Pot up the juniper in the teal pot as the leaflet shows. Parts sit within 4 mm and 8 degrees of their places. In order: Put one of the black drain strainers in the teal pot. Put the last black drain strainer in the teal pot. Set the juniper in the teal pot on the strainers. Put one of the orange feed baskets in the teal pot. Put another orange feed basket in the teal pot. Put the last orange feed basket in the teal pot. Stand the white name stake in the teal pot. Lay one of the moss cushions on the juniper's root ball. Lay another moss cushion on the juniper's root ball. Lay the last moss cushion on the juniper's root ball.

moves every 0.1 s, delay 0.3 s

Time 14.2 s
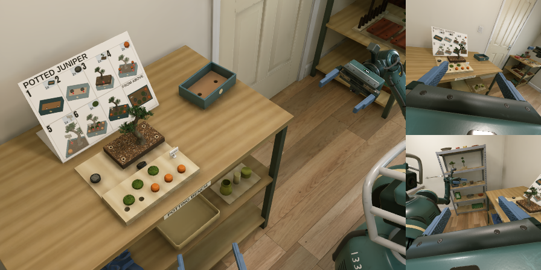C548 R588701462424507436435490575110e673754474 L499715355479507598598496521110e523781275

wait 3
R500499500
R499498501
R499497501499499501500e496501502
R499497501e494502503
R499496502499499501500e494502503
R499495502499499500500e493501504
R499494502499498501500e494498504
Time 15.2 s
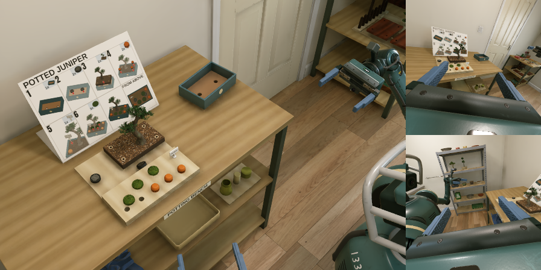C548 R588700462424506435435490575110e672754475 L499715355479507598598496521110e523781275

R498494501499498501500e494498504
R498493501499498501500e491499505
R498492502499498501500e489498506
R498492502499498501500e491498505
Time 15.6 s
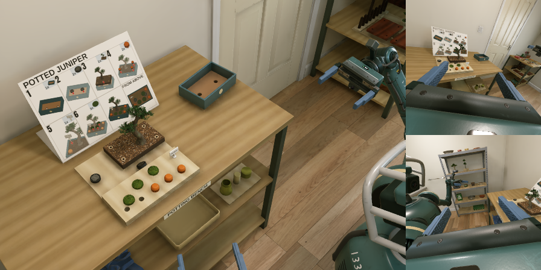C548 R588698463426504433433490574110e669754476 L499715355479506598598496521110e523781276

R498491501499498500500e491498505
R498490501500498500500e489496506
R497489501500498500500e489494506
R497489501500498500500e491494505
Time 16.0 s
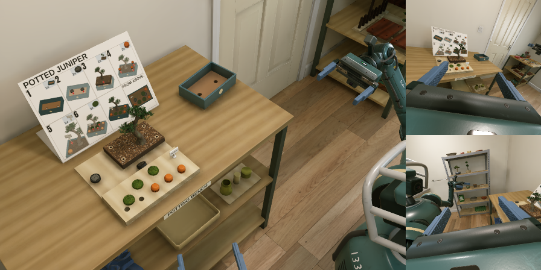C548 R587695464428503431431491572110e665753478 L499715355479507598598496521110e523781275

R498489501500498500500e491493505
R498488501e491492505
R498487500500499500500e491491505
R499486500500499500500e490491505
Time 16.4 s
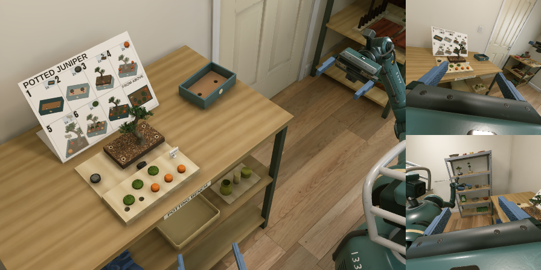C548 R586690464430503429429491570110e660750481 L499715355479507598598496521110e523781275

R499486500501499500500e492490504
R500486501501499500500e492488504
R501486501e495487503
R501486501501500499500
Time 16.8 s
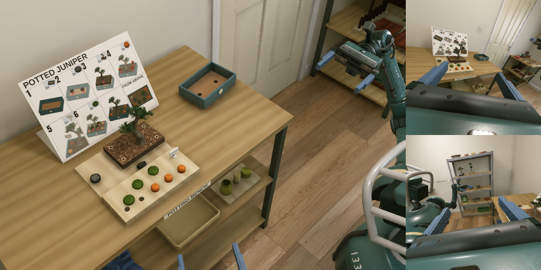C548 R585685465431503428428491569110e657746483 L499715355479507598598496521110e523781275

R502485501501501499500
R503485501501501499500e498487502
R503486501501501500500e501487501
R504486501501502500500e501487500 Le500500500
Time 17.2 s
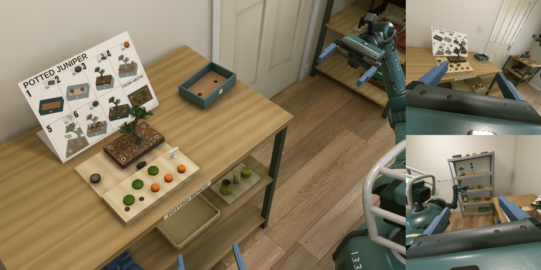C548 R586679465431505427427490568110e654740484 L499715355479507598598496521110e523781275

R505487502e500488499
R506487502501502499500e501488499 Le500500500
R506487502e502488498
R506488502500502500500e503491498
